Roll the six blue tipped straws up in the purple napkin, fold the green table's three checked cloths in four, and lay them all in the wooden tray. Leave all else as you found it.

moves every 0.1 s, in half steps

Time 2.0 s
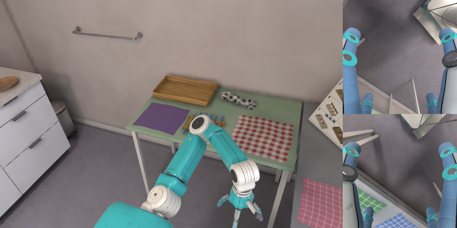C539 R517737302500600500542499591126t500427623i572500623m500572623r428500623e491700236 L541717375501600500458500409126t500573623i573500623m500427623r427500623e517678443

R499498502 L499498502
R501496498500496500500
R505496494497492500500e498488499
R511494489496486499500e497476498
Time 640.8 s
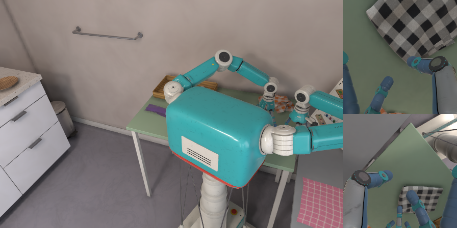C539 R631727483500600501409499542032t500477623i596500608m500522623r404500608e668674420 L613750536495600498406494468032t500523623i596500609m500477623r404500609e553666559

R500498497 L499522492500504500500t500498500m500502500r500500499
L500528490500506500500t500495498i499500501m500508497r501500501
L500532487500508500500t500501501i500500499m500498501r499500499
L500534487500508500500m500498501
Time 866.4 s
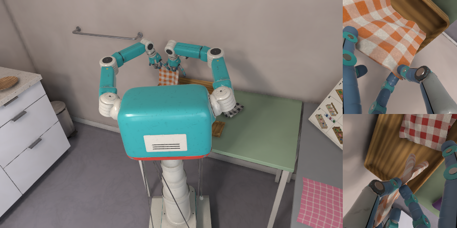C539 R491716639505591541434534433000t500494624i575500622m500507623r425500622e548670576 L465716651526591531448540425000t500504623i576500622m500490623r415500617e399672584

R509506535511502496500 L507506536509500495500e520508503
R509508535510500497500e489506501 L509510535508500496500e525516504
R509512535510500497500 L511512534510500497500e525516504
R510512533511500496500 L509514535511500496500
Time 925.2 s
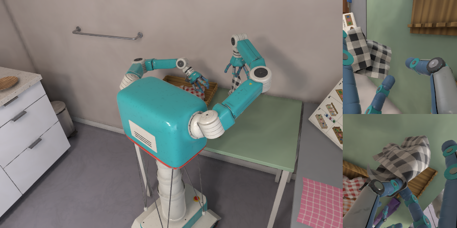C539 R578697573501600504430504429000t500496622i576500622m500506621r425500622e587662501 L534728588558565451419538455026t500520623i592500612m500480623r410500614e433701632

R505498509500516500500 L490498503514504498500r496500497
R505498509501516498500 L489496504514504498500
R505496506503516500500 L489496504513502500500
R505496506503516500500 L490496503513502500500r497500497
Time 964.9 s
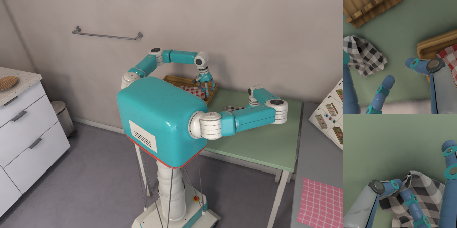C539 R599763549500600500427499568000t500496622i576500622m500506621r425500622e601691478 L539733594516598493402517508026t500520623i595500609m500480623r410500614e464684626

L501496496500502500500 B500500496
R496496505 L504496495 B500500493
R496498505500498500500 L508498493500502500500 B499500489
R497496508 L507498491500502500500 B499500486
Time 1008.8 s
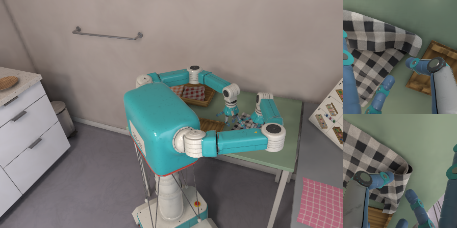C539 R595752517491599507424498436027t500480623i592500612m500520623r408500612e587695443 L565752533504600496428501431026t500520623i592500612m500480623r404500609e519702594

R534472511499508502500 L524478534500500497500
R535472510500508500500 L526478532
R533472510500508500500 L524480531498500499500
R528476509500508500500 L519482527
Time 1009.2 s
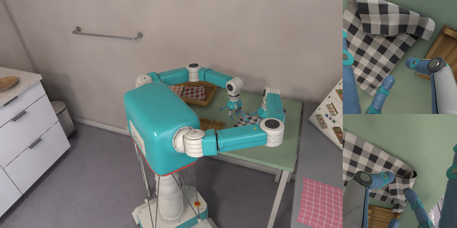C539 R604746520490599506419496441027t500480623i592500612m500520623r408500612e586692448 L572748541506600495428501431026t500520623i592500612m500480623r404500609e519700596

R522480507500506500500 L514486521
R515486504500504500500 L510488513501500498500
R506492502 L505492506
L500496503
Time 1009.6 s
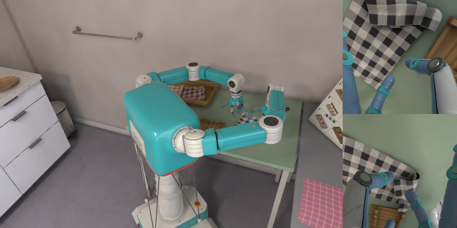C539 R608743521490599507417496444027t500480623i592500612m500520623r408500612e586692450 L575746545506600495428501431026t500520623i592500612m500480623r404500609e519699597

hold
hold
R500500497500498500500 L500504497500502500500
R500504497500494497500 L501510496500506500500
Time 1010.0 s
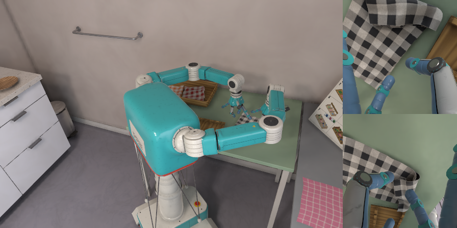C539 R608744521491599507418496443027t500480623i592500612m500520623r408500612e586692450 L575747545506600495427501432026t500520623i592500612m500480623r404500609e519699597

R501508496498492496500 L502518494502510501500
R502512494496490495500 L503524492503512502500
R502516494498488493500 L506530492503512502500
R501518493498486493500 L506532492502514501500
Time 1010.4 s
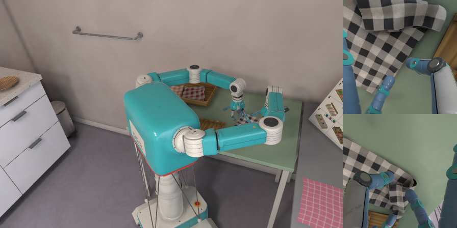C539 R609747520495600504423498436027t500480623i592500612m500520623r408500612e586693450 L576753544504600496421501439026t500520623i592500612m500480623r404500609e520702594

R501518493496488495500 L506534492502514501500
R499520494498490496500 L503536492503510500500
R499526494 L502540494503506500500
R498528496 L501542496
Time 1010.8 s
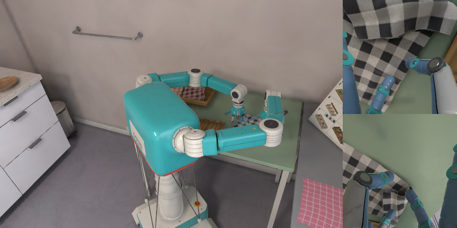C539 R609753519497600503427499432027t500480623i592500612m500520623r408500612e586695449 L577762542503600498417501444026t500520623i592500612m500480623r404500609e520707590

R497524498 L501538498500500500500
R498518499 L500534500e501512496
R498510499 L498526499
R498506499e500500503 L498516499
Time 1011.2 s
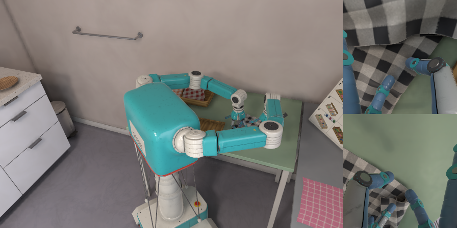C539 R609757519497600503427499432027t500480623i592500612m500520623r408500612e587698449 L578770542503600498417501444026t500520623i592500612m500480623r404500609e520710589

Re500496503 L498506499
hold
hold
hold
L497498500
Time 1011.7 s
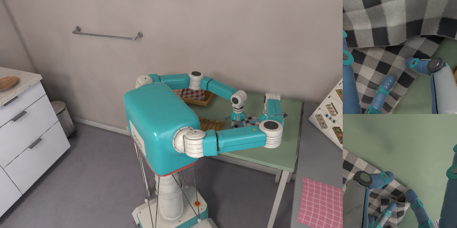C539 R609758519497600503427499432027t500480623i592500612m500520623r408500612e587697449 L578770542503600498417501444026t500520623i592500612m500480623r404500609e520711589

L498502499
L498504499
L498504499
L498504499
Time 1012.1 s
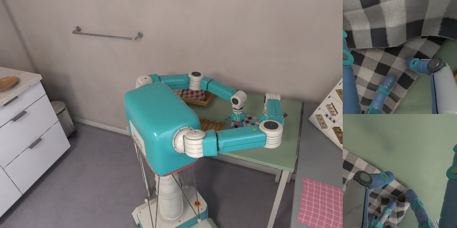C539 R609758519497600503427499432027t500480623i592500612m500520623r408500612e587697449 L578771542503600498417501444026t500520623i592500612m500480623r404500609e520711589

L498506499
L498506499
Lt500501501
hold
Lm500499501
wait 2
Lt500497501i504500496m500504501
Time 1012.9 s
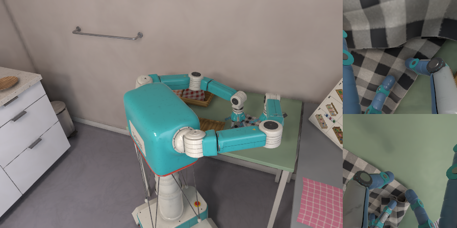C539 R609758519497600503427499432027t500480623i592500612m500520623r408500612e586697449 L578771542503600497417501444025t500519623i592500612m500481623r404500609e520711589

L497504500t500496501
Lt500496500m500505500
L499504502t500495500m500506500
Lt500495500m500505500
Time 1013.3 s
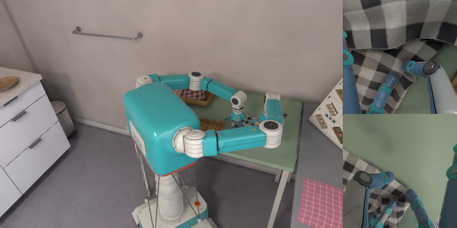C539 R609758519497600503427499432027t500480623i592500612m500520623r408500612e587697449 L578771542503600497417501444013t500513623i592500612m500486623r404500609e520711589

Lt500496500m500505500
Lt500495500m500505500
Lt500496500m500505500
Lt500496500m500505500
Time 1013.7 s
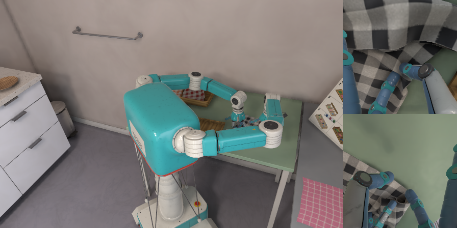C539 R609757519497600503427499432027t500480623i592500612m500520623r408500612e587697449 L578771542503600497417501444003t500508623i592500612m500491623r404500609e520711589

Lt500495500m500505500
Lt500495500m500501500
Lt500497499m500505498
Lt500488492i503500498m500519489r502500501
Lt500481486i499500500m500529479r504500504
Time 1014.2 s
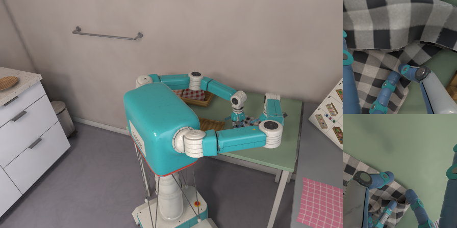C539 R609757519497600503427499432027t500480623i592500612m500520623r408500612e586697449 L578771542503600497417501444001t500506624i592500612m500492624r404500609e520711589

L497504500t500477483i497500502m500533473r505500504
Li495500504r505500504
Li494500504m500532474r505500504
L498504499r505500504
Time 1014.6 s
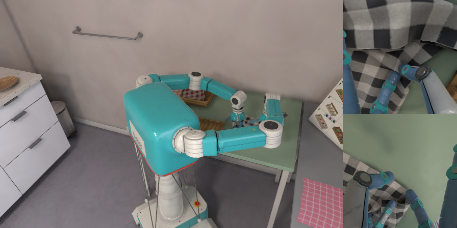C539 R609758519497600503427499432027t500480623i592500612m500520623r408500612e586697449 L578771542503600497417501444000t500506624i590500614m500493623r409500613e520711589

Li494500504r506500504
Li494500503r506500504
Li494500503
Li495500503r504500502
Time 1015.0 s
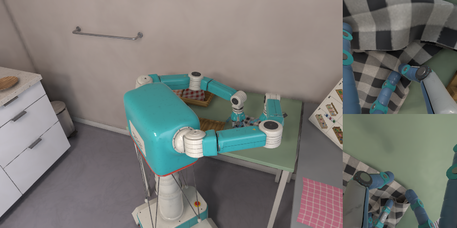C539 R609757519497600503427499432027t500480623i592500612m500520623r408500612e586697449 L578771542503600497417501444000t500506624i582500619m500493623r416500618e520711589

Li495500502r503500502
Li496500502r503500502
Lr503500501
Lr501500500
hold
Lr502500501
Lr503500502
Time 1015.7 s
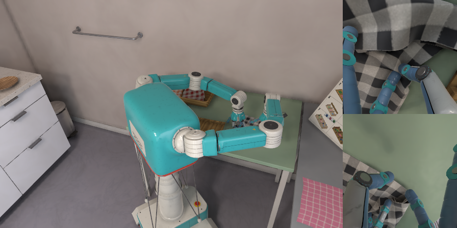C539 R609757519497600503427499432027t500480623i592500612m500520623r408500612e586697449 L578771542503600498417501444000t500506624i576500622m500493623r421500620e520711589

hold
hold
L498498499r500500499
L498496499r499500499
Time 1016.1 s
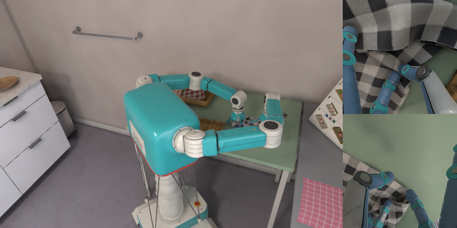C539 R609758519497600503427499432027t500480623i592500612m500520623r408500612e586697449 L578771542503600498417501444000t500506624i576500622m500493623r424500622e520711589

L498494499r500500499
L498488499r502500501
L498484499r502500501
L498482499500498500500
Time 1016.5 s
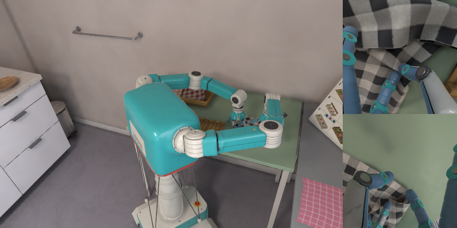C539 R609758519497600503427499432027t500480623i592500612m500520623r408500612e587697449 L578769542503600498417501444000t500506624i576500622m500493623r425500622e520710589

L501482498
L501484498498496499500
L498486499498494499500
L498488499498494499500
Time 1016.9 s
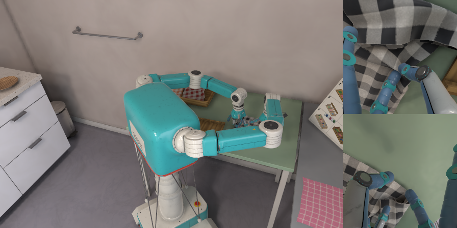C539 R609758519497600503427499432027t500480623i592500612m500520623r408500612e587697449 L578766542504600497419501441000t500506624i576500622m500493623r425500622e520709590

L498488499498496499500
L498488499498496496500
L498486499498494496500
L498486499498494499500
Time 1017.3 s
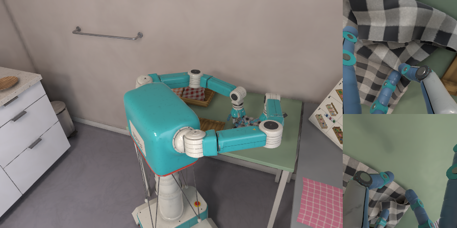C539 R609758519497600503427499432027t500480623i592500612m500520623r408500612e587697449 L578764542506600495422502438000t500506624i576500622m500493623r425500622e520708591

L500488497498496499500
L498490499498496499500
L500492500
L498492499498498499500
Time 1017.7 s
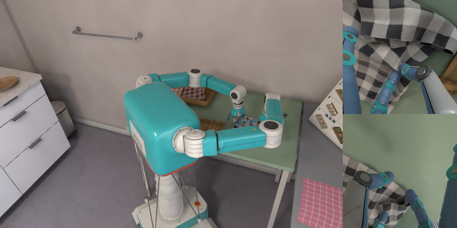C539 R609758519497600503427499432027t500480623i592500612m500520623r408500612e587697449 L578762542506600495423501436000t500506624i576500622m500493623r425500622e520708592

hold
hold
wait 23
L500496500
L500494500500500497500
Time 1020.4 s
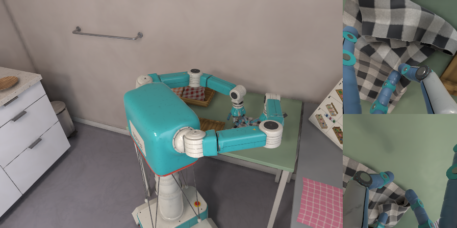C539 R609758519497600503427499432027t500480623i592500612m500520623r408500612e587697449 L578762541507600494423502436000t500506624i576500622m500493623r425500622e520708592

L498490499498498496500
L497490500497498498500
L498490499495498496500
L498488499495498494500
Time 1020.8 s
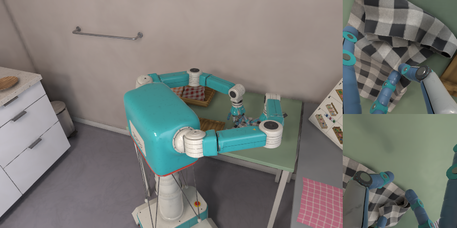C539 R609758519497600503427499432027t500480623i592500612m500520623r408500612e587697449 L578761541510599491424502435000t500506624i576500622m500493623r425500622e519708594

L498486499496498495500
L498488499496500495500
L498488499495498494500
L497488500495498494500
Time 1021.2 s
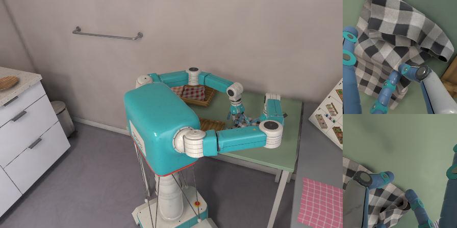C539 R609758519497600503427499432027t500480623i592500612m500520623r408500612e587697449 L578759541514598488425503434000t500506623i576500622m500493624r425500622e518708597

L499488502496498495500
L500488500496498495500
L498488499496498495500
L498488499495500494500
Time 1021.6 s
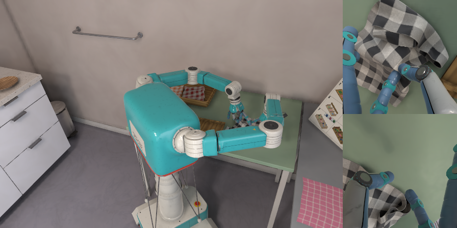C539 R609758519497600503427499432027t500480623i592500612m500520623r408500612e587697449 L578756541519597485426504433000t500506623i576500622m500493624r425500622e517708599

L498488499495500494500
L498488499496498495500
L498488499496498495500
L498490499
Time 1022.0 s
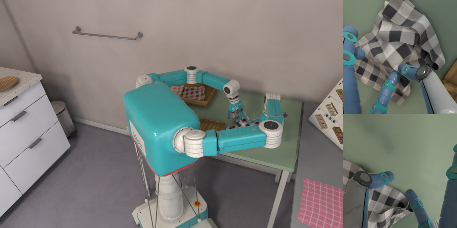C539 R609758519497600503427499432027t500480623i592500612m500520623r408500612e587697449 L579754541523596482427505432000t500506623i576500622m500493624r425500622e516708602

L498492499497500498500
L498492499
L497494500498498499500
hold
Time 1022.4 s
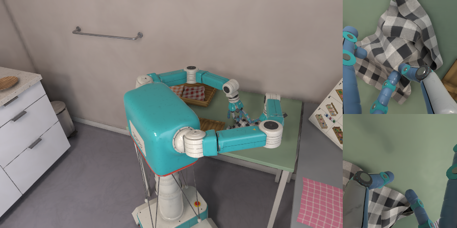C539 R609758519497600503427499432027t500480623i592500612m500520623r408500612e587697449 L579754541524595481428505431000t500506623i576500622m500493624r425500622e515708603

hold
hold
hold
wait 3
L498500499
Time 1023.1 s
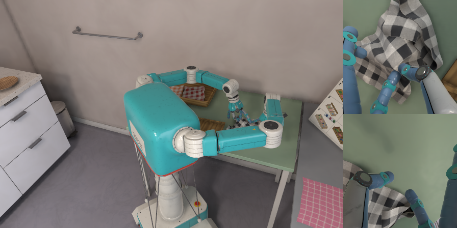C539 R609758519497600503427499432027t500480623i592500612m500520623r408500612e587697449 L579754541524595481428505431000t500506623i576500622m500493624r425500622e515708603

L498502499502502501500
L497504500503502502500
L497504500505502504500
L496506502505504504500
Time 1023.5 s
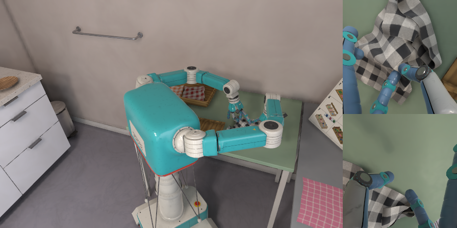C539 R609758519497600503427499432027t500480623i592500612m500520623r408500612e587697449 L578755541522596483427505432000t500506623i576500622m500493624r425500622e516708602

L496508502505504504500
L497510500504502505500
L497510500504502505500
L496508502505504504500
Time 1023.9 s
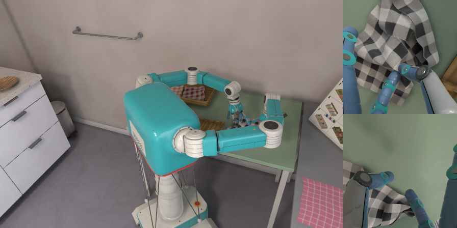C539 R609758519497600503427499432027t500480623i592500612m500520623r408500612e587697449 L578758542518597485425504434000t500506623i576500622m500493624r425500622e516709600

L494508501505504504500
L496508499506502505500
L497508500505502506500
L497508500504504505500
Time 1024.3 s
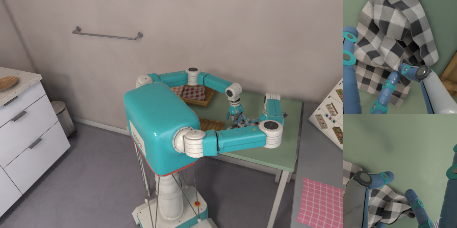C539 R609758519497600503427499432027t500480623i592500612m500520623r408500612e587697449 L577760542514598489423504436000t500506623i576500622m500493624r425500622e517709598

L496510502505504504500
L496510502505502504500
L496508502504502505500
L496508499504504505500
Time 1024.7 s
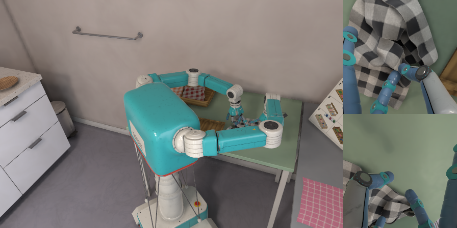C539 R609758519497600503427499432027t500480623i592500612m500520623r408500612e587697449 L577763543510599492422503438000t500506623i576500622m500493624r425500622e518709597

L496508499505504504500
L497508500505502504500e505494491
L498508503505502504500
L496504502503502502500
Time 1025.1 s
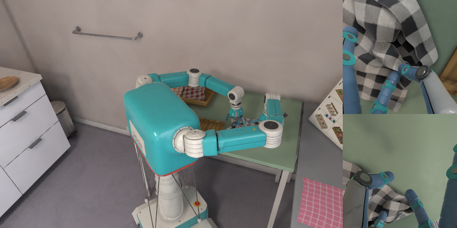C539 R609757519497600503427499432027t500480623i592500612m500520623r408500612e586697449 L576765543507600495420502440000t500506623i576500622m500493624r425500622e518709595

L496502499
L498500499502500501500
hold
hold
